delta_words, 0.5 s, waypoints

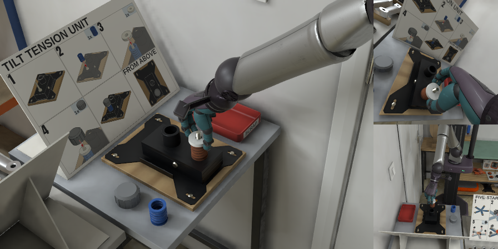R -17 710 812, 0 100 0, -55 0 83, 43, tips 15 15 125, 24 73 126, 6 73 125, -10 40 66, -21 39 60. Camera 819, -4 64 77, 100 6 0

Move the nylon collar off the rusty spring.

R up 3 tipaway 0 close 20t501517497i499489498m500490497r500500497l500500497
